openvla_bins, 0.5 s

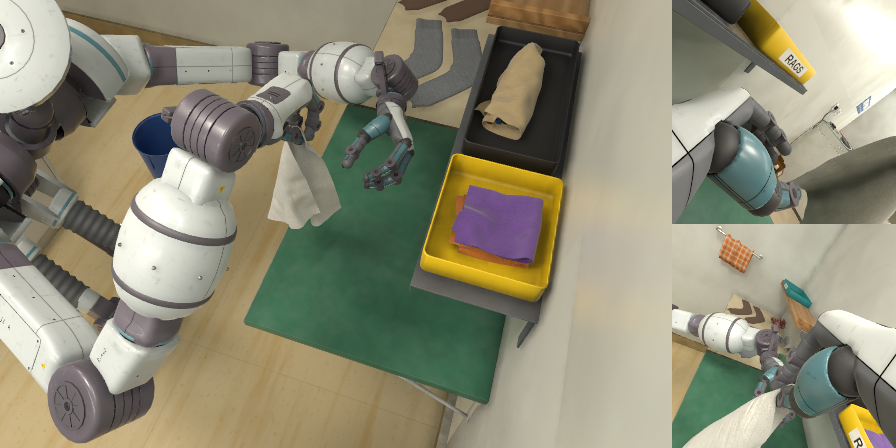R -63 -151 923, 19 31 93, 52 -84 18, 0, tips 19 52 153, 32 64 155, 6 65 154. L 49 -109 1105, -70 67 -23, -69 -58 43, 37, tips 22 -29 153, 30 -87 155, 6 -87 155. Base. Camera 1918, -1 -56 -83

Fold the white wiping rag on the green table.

126 127 125 128 117 112 0 128 128 128 128 128 128 128 128 128 128 135 125 124 119 128 80 128 128 128 128 128 128 128 128 128 128 128 128
